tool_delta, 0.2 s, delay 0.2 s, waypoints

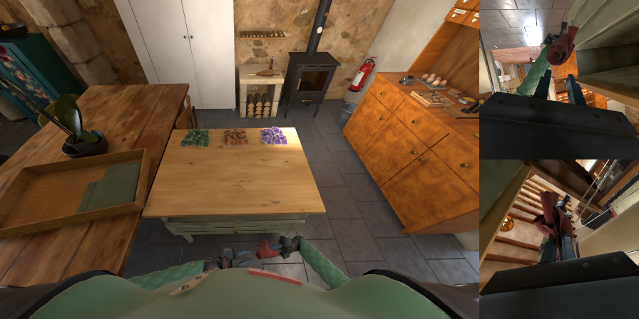R 173 1015 198, -91 -35 -23, -6 66 -75, 11. L 44 937 154, 88 38 30, -15 -36 92, 31. Base. Head 0 50. Camera 1608, 0 77 64, 100 0 0

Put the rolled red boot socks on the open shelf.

R499493494503510499496 L489509483500500502500 B500500500
